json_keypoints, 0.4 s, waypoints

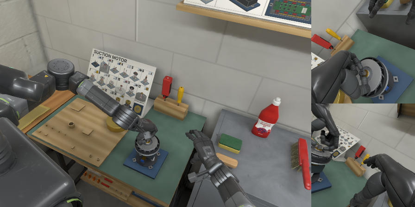R 554 -190 152, 34 55 -76, 50 58 64, 96, tips 15 -12 123, 21 106 124, 4 106 125, -13 107 122, -28 104 102. L 476 -17 130, -1 -1 -100, -99 15 1, 10, tips 18 -29 106, 17 -65 108, 7 -43 74, -10 -40 66, -21 -40 60. Base. Camera -24 -387 868, 63 43 -64, 61 -79 7
{"right": {"points": [512.5, -255.6, 243.3, 524.6, -223.2, 114.5, 582.6, -156.0, 189.2], "thumb": [14.9, -12.1, 123.1], "index": [21.1, 105.7, 124.2], "middle": [4.0, 106.3, 125.3], "ring": [-12.5, 106.7, 121.6], "little": [-28.1, 104.4, 102.2]}, "left": {"points": [477.3, -16.4, 249.7, 461.5, -14.9, 129.8, 491.5, -19.3, 129.6], "thumb": [17.6, -28.9, 106.2], "index": [17.4, -65.0, 108.0], "middle": [6.7, -43.5, 74.1], "ring": [-9.7, -40.4, 66.1], "little": [-21.1, -39.5, 59.6]}, "base": [0.0, 0.0, 0.000]}

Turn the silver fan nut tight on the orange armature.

{"right": {"points": [512.5, -255.9, 243.6, 524.6, -223.6, 114.9, 582.6, -156.3, 189.5], "thumb": [14.9, -12.0, 123.1], "ring": [-12.6, 106.7, 121.6]}, "left": {"points": [474.9, -16.9, 250.2, 462.3, -25.4, 130.2, 487.4, -8.6, 130.2], "thumb": [17.6, -28.8, 106.2], "index": [17.8, -64.7, 107.2], "middle": [6.6, -43.4, 73.7], "ring": [-9.8, -40.3, 65.4], "little": [-21.8, -39.5, 59.1]}}
